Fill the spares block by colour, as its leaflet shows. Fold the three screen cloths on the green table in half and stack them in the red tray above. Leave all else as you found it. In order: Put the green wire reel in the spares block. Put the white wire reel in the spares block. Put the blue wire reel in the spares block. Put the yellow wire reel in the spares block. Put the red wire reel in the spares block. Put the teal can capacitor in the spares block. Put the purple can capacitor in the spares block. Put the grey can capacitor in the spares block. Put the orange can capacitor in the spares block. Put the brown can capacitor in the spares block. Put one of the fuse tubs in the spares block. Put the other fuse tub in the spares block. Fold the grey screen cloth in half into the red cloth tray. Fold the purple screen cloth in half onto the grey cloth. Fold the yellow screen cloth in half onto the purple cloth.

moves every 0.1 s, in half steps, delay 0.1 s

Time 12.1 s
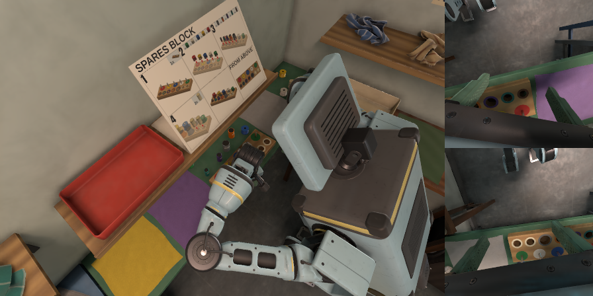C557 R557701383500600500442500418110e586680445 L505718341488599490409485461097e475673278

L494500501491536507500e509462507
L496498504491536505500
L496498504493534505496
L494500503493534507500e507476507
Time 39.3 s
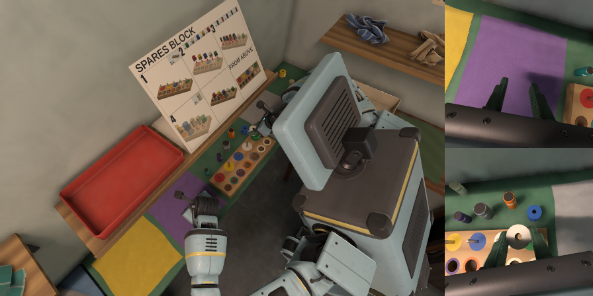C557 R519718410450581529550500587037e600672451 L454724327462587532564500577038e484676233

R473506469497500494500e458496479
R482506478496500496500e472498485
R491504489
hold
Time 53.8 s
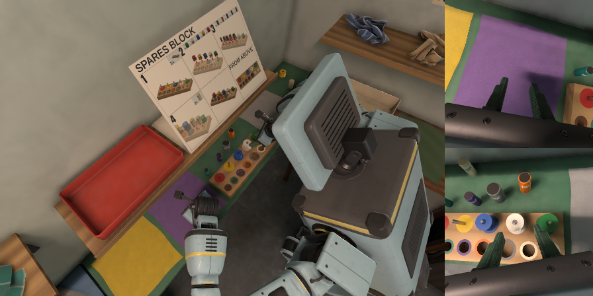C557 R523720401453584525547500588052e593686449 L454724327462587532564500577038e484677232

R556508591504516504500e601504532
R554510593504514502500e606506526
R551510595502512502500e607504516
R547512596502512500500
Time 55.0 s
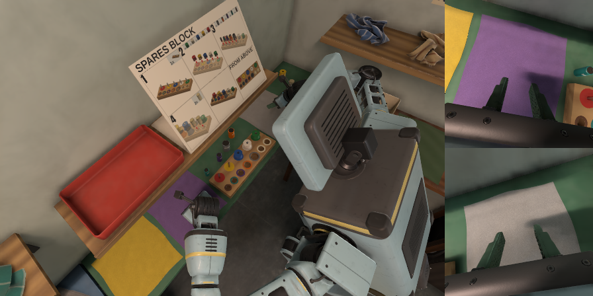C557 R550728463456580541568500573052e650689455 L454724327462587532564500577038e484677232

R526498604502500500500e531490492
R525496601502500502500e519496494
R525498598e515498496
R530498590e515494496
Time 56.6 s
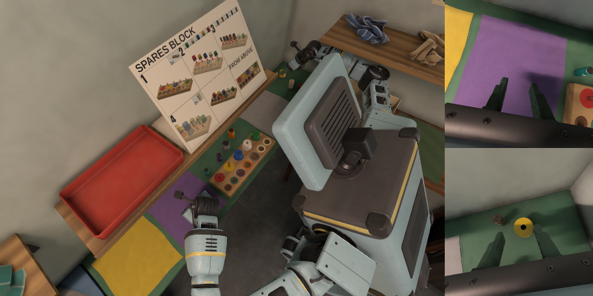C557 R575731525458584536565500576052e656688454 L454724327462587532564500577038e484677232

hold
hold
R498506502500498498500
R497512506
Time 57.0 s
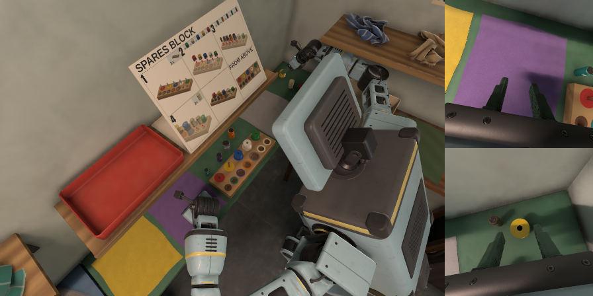C557 R576731526458584535565500576052e655688454 L454724327462587532564500577038e484677232

R493518507
R493522507500498500500
R491524509498496500500
R491524509
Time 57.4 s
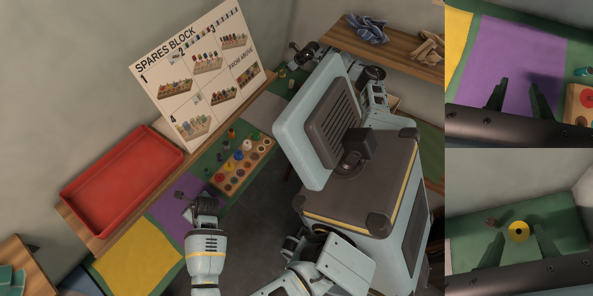C557 R574735528459584534563500577052e653689455 L454724327462587532564500577038e484677232

R493520505500498498500
R498514504500498498500
hold
R498502502
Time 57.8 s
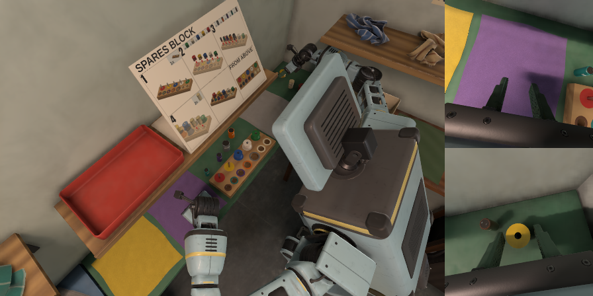C557 R573739529459585533562500578052e650691455 L454724327462587532564500577038e484677232

hold
R500500500500500500474
hold
hold
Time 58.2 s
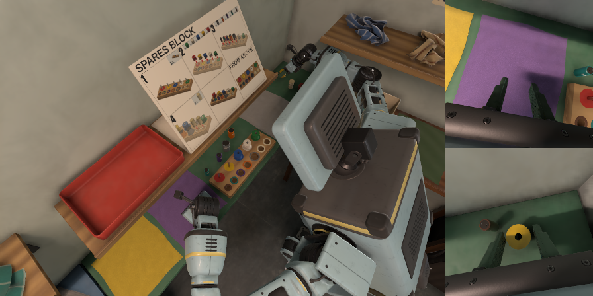C557 R573739529459585533562500578042e650691455 L454724327462587532564500577038e484677232

hold
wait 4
R504492496
R509482491502502502500
R510474483502504502500
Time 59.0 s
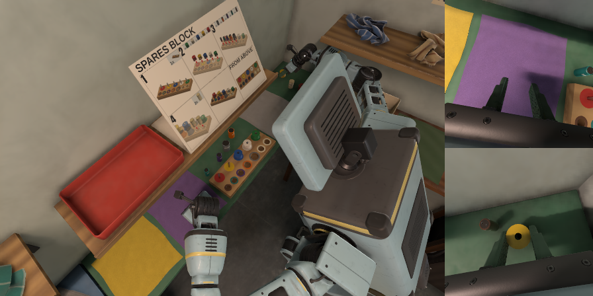C557 R573739529459585533562500578037e650691455 L454724327462587532564500577038e484677232

R507474473502504502500
R495480455504504504500
R485486442504506504500
R470492428502506504500
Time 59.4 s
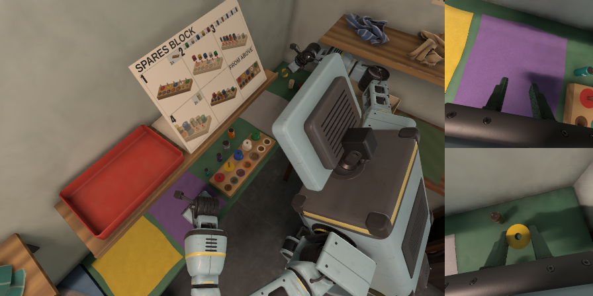C557 R574733523458583536564500576037e657689453 L454724327462587532564500577038e484677232

R459496419502504502500
R450498412502504502500
R446498407e494496503
R451498402500502500500
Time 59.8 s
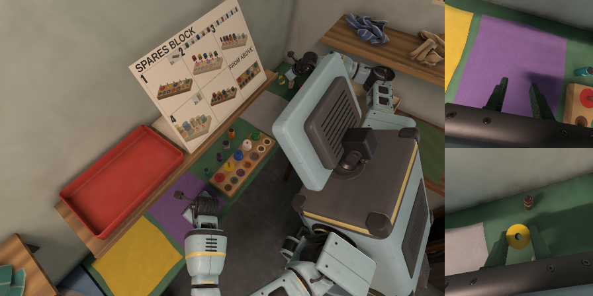C557 R566732505457581539568500574037e661688452 L454724327462587532564500577038e484677232

R459494401500500500500
R468496398500498500500
R472494396500496502500
R472494394500496502500
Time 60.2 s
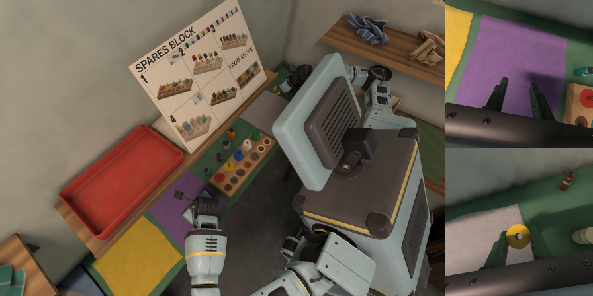C557 R557731484457581540568500574037e658688453 L454724327462587532564500577038e484677232

R472494394500496500500
R472490394502494500500e462498512
R472484396502492500500e456494513
R472474398500488500500
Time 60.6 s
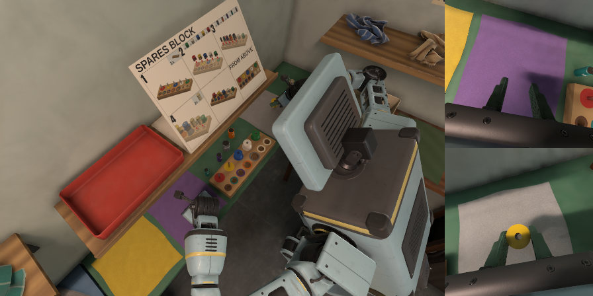C557 R552729460454580539565500576037e653689455 L454724327462587532564500577038e484677233

R470466398500486500500
R467462400500484502500
R465466401500484502500
R457474404500486500500e407486505
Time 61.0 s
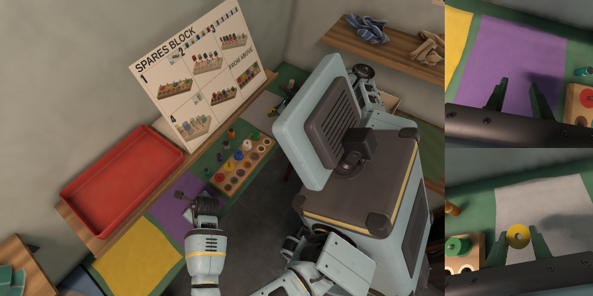C557 R545722438450579535557500582037e640688457 L454724327462587532564500577038e484677233

R447482405498486498500
R440490407498488496500
R438494408498488496500
R436494410498488498500e387488471
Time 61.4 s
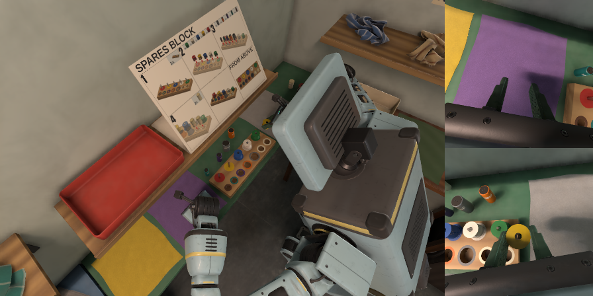C557 R535718418448580529549500587037e617686457 L454724327462587532564500577038e484677233

R434494412498488498500
R429496415498490498500
R425500421496492496500
R422500423496492496500
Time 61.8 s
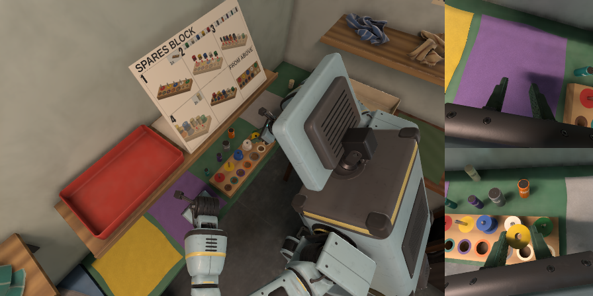C557 R520717398448582524541500591037e592684449 L454724327462587532564500577038e484677233

R424500427498492496500e416492440
R431502438498494498500e432490444
R437506450498496498500
R444506461498496500500
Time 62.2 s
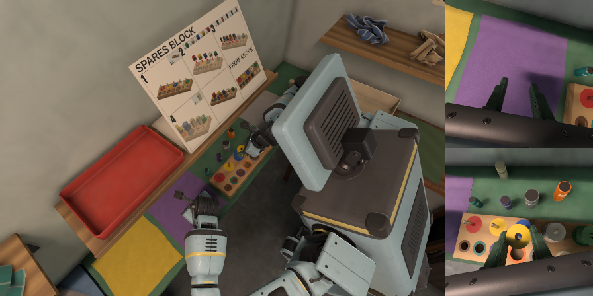C557 R504718383450584520537500593037e574683436 L454724327462587532564500577038e484677233

R451508470
R462508480500498500500
R474506485
R487502492
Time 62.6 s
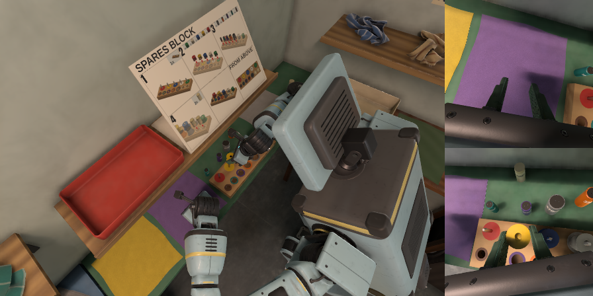C557 R494719375450585519535500594037e566683428 L454724327462587532564500577038e484677233

hold
hold
hold
R500504500
R498508500
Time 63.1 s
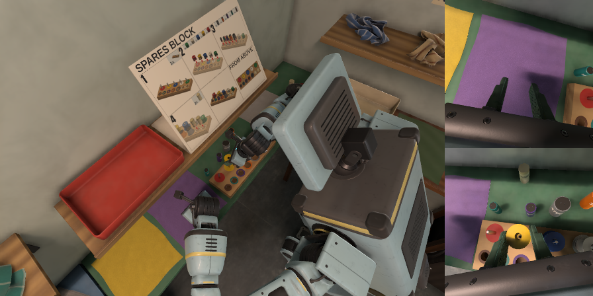C557 R492719374450585518535500594037e565684426 L454724327462587532564500577038e484677232

R498510500
R500510500
R500510500
R500510500
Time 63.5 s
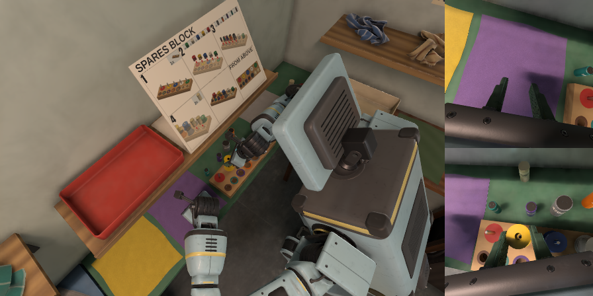C557 R492722374450585518535500594037e565685426 L454724327462587532564500577038e484677232

R500510500
R500510500
R500512500
R500512500
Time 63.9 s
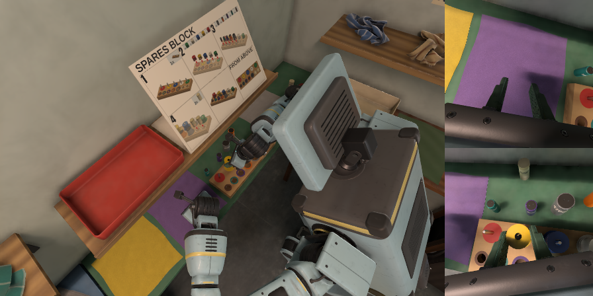C557 R492724374450585518535500594037e565686427 L454724327462587532564500577038e484677232

R500510500
R500510500
R500510500
R500510500
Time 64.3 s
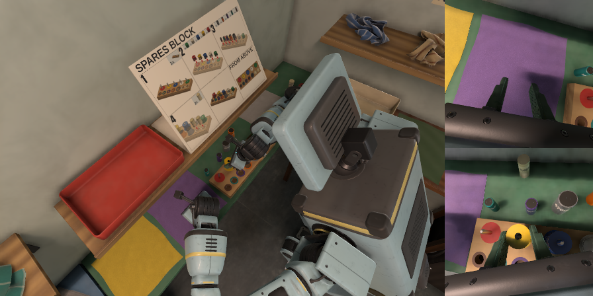C557 R492726374450585518535500594037e565687427 L454724327462587532564500577038e484677232

R500510500
R500510500
R500512500
R500512502
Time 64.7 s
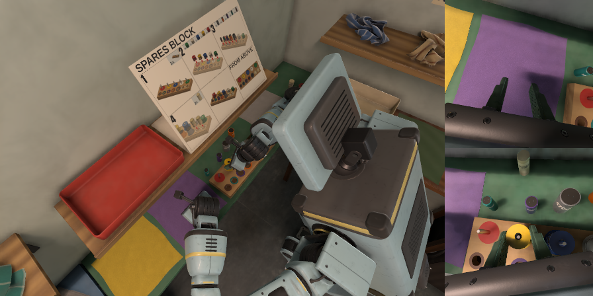C557 R492728374450585518535500594037e565689427 L454724327462587532564500577038e484677232

R500510502
R500510500
R500512500
R500510500
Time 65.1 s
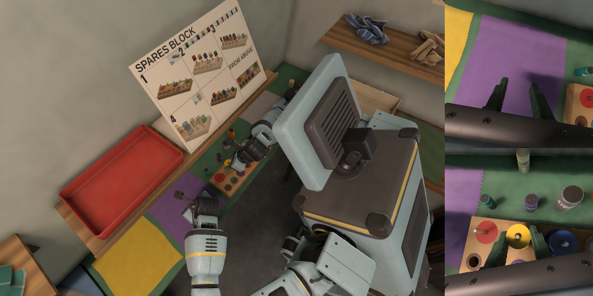C557 R492731374450585518535500594037e565690427 L454724327462587532564500577038e484677232

R500508500500500498500
R500500500500500498500
hold
hold
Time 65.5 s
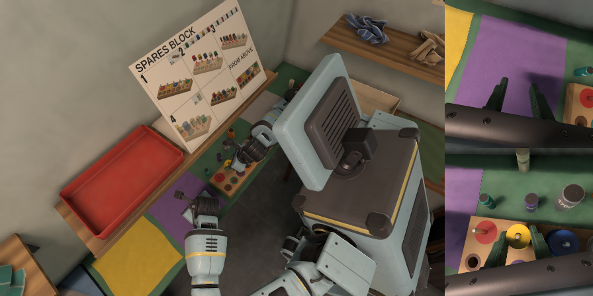C557 R492731374450585518535500594037e565690427 L454724327462587532564500577038e484677232

hold
hold
hold
R500500500500500500512
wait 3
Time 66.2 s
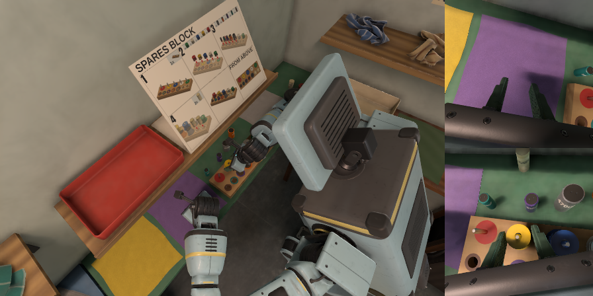C557 R492731374450585518535500594049e565690427 L454724327462587532564500577038e484677232

R500494500
R504486498
R508472497
R512460497
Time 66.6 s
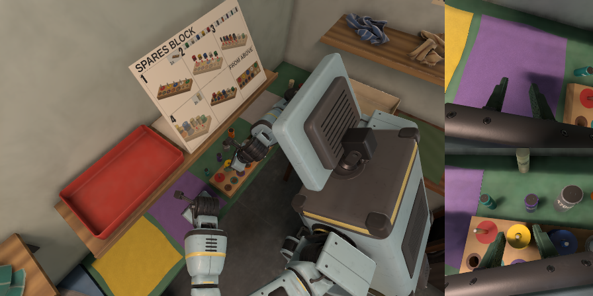C557 R492730374450585518535500594049e565690427 L454724327462587532564500577038e484677232

R524460505500502500500
R540468521500506500500
R560478539500508502503
R578488555502512502500
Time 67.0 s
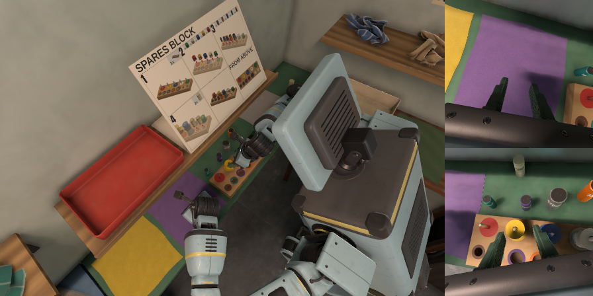C557 R498722376450585519537500593049e567686429 L454724327462587532564500577038e484677232

R585494564502514502500
R584496570502514502500e572496557
R580500578502514502500
R573506585502514500500
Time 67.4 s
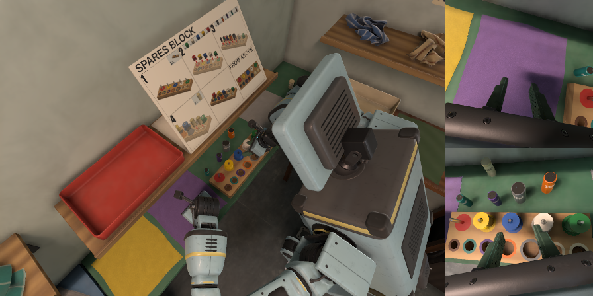C557 R515720389450583525545500589052e581686442 L454724327462587532564500577038e484677232

R568510588500514500500
R566508590500514500500
R566508590502514500503e608502539
R564510590502514500500e613498531
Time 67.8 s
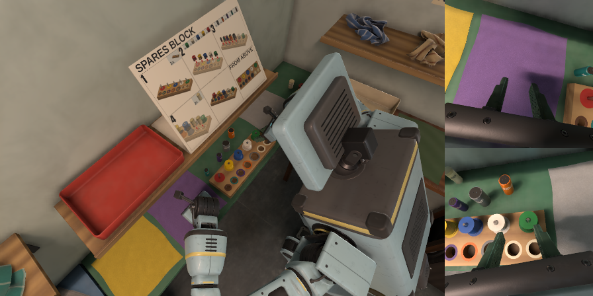C557 R530721408452583530554501584052e602688453 L454724327462587532564500577038e484677232

R564510590500514500500
R564512590500516500500
R564518592500516500500
R562520592500514498500
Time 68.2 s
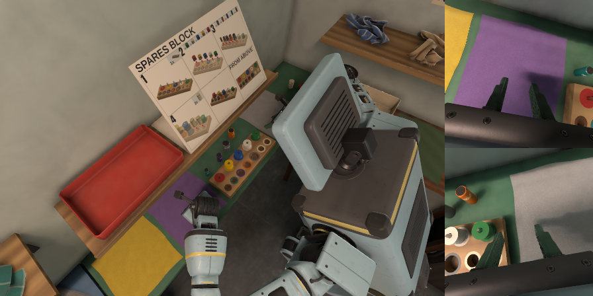C557 R544723428455582535563500578055e627688458 L454724327462587532564500577038e484677232

R560520591498514498500
R560522591498516498500
R564520588500516500500
R569512586500514500500
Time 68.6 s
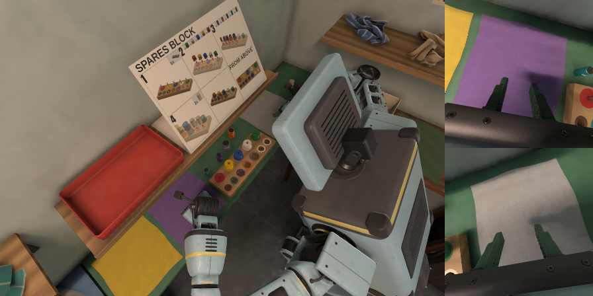C557 R557728448461583539571500571055e650689455 L454724327462587532564500577038e484677232

R571506583498512500500
R575506581498510498500
R573504581500510498500
R570502577500510500500
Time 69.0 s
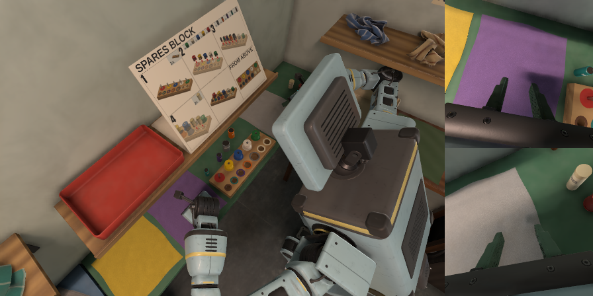C557 R572730466465584542577500564055e669686448 L454724327462587532564500577038e484677232

R560502569498506500500
R550502558e533496480
R540502551500502500500
R535502546500502500500
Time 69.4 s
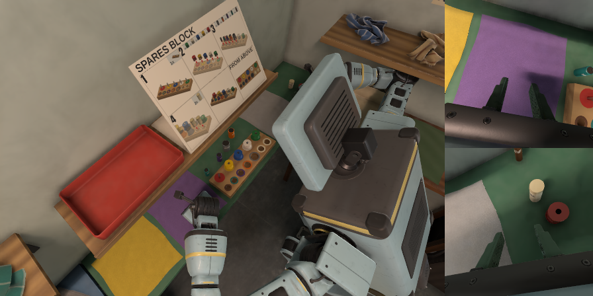C557 R585731481467584543580500560055e679684442 L454724327462587532564500577038e484677232

R533502546
R533500546
R532500540498500498500
R525502531
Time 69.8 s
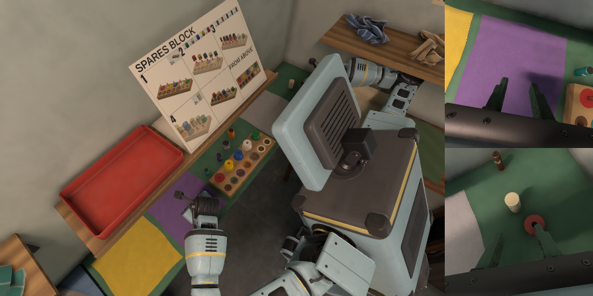C557 R592731491468584543580500560055e683683439 L454724327462587532564500577038e484677232

R514502520
hold
hold
hold
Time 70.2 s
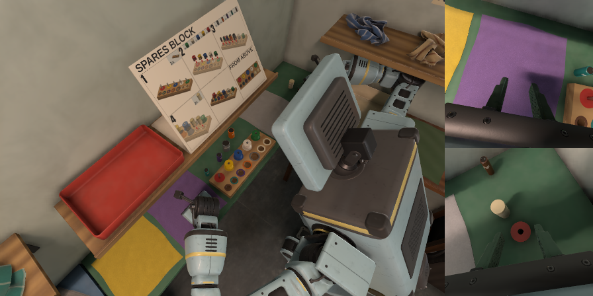C557 R596731496469585542580500560055e683682439 L454724327462587532564500577038e484677232

R500504500
R500510502498500500497
R499516506498500498500
R497522508496500498500
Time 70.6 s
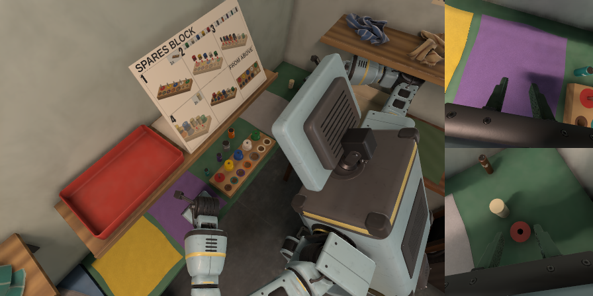C557 R596733496469586541580500560052e683683439 L454724327462587532564500577038e484677232

R497524508496500498500
R497522506496500498500
R497518506
R498512504498500498500
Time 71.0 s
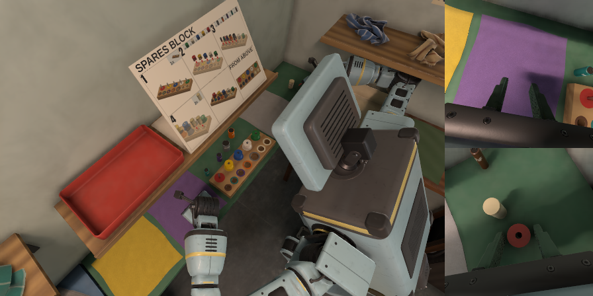C557 R595738498471587539580500560052e681683441 L454724327462587532564500577038e484677232

R500506502
R500502500
hold
R500500500500500500474
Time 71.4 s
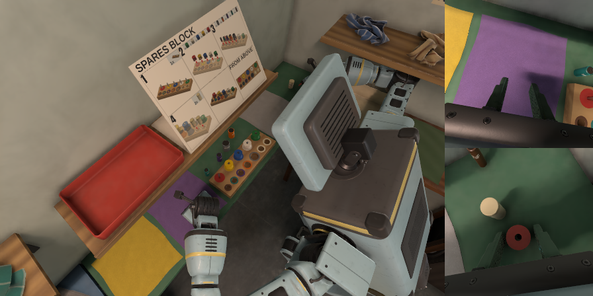C557 R595739498471588539580500560052e680684441 L454724327462587532564500577038e484677232

hold
hold
hold
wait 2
R498492498
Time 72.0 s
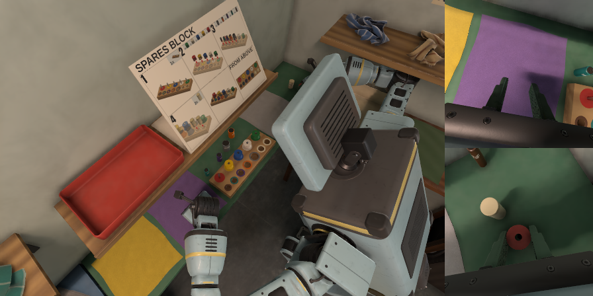C557 R595739498471588539580500560037e680684441 L454724327462587532564500577038e484677232

R495482491
R484474478
R470474462502498502500
R452480442502496502500
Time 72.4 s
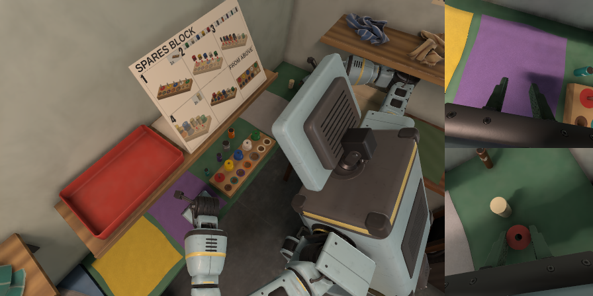C557 R593735495471587539580500560037e680683441 L454724327462587532564500577038e484677232

R440486427504496502500
R433490420504494502500
R429492419504490502500
R429492419504488502500
